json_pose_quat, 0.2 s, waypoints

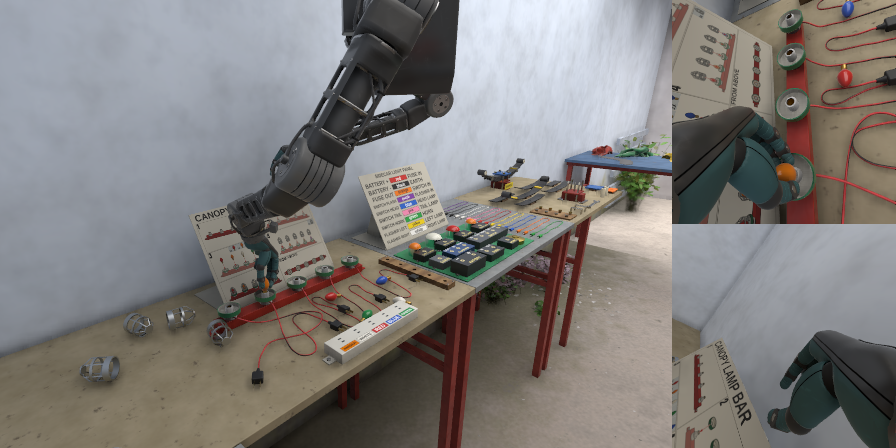R 318 -273 327, 57 10 -81, 80 15 58, 16, tips 15 25 125, 15 69 126, 7 44 74, -10 40 66. L 349 0 83, 12 32 -94, 35 87 34, 18, tips 16 -29 124, 23 -61 125, 5 -62 125, -10 -41 57. Base. Camera 189 993 588, -4 -95 -32, -100 5 -2
{"right": {"position": [0.318, -0.273, 0.327], "rotation": [0.199, 0.609, 0.732, 0.232], "gripper": 0.016, "thumb": [0.015, 0.025, 0.125], "index": [0.015, 0.069, 0.126], "middle": [0.007, 0.044, 0.074], "ring": [-0.010, 0.040, 0.066]}, "left": {"position": [0.349, 0.000, 0.083], "rotation": [0.028, 0.187, 0.967, 0.171], "gripper": 0.018, "thumb": [0.016, -0.029, 0.124], "index": [0.023, -0.061, 0.125], "middle": [0.005, -0.062, 0.125], "ring": [-0.010, -0.041, 0.057]}, "base": [0.000, 0.000, 0.000]}

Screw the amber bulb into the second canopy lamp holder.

{"right": {"thumb": [0.015, 0.024, 0.124], "index": [0.015, 0.068, 0.125]}, "left": {"position": [0.348, 0.001, 0.083], "rotation": [0.099, 0.598, 0.783, 0.137], "gripper": 0.004, "thumb": [0.016, -0.046, 0.119], "index": [0.023, -0.054, 0.122], "middle": [0.005, -0.054, 0.122], "ring": [-0.010, -0.042, 0.057]}}
